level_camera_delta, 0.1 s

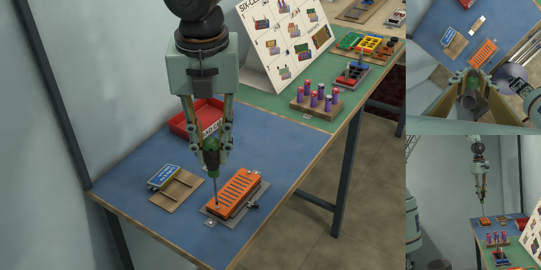R -29 570 644, 0 100 0, 100 0 -6, 30. Base. Camera 771, -5 63 77, 100 8 0

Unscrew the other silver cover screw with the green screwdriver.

R500500500500540500470 B500500500
